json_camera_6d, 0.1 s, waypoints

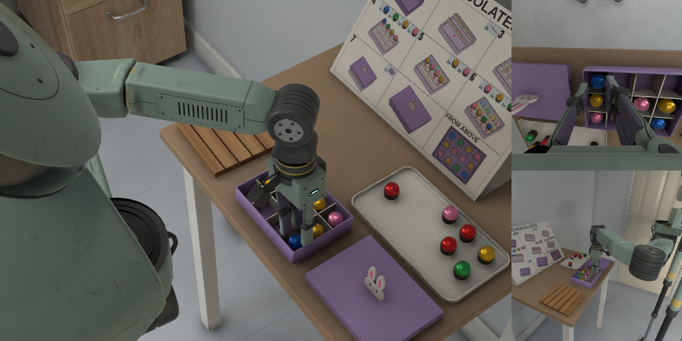R 73 96 1229, 8 72 69, -57 -54 62, 27. Base. Camera 1054, 0 -64 -76
{"arm": {"position": [0.073, 0.096, 1.229], "rotation": [-0.816, 0.445, -0.370, -0.574, -0.539, 0.617], "gripper": 0.027}, "base": [0.000, 0.000, 0.000]}

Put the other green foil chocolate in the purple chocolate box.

{"arm": {"position": [0.076, 0.091, 1.222], "rotation": [-0.810, 0.452, -0.374, -0.582, -0.538, 0.610], "gripper": 0.030}, "base": [-0.001, 0.000, 0.000]}
